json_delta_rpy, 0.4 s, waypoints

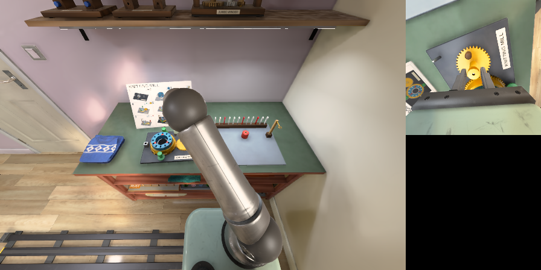R 526 272 83, -1 0 -100, -98 19 1, 33. Base. Head 0 50. Camera 9 150 724, 64 0 -77, 0 -100 0

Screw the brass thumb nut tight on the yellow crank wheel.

{"arm": {"position": {"x": 0.2, "y": -0.1, "z": -0.3}, "rotation": {"roll": 0.0, "pitch": 0.0, "yaw": 36.4}}, "base": {"forward": -0.2, "left": -0.6, "turn_left": 0.0}}
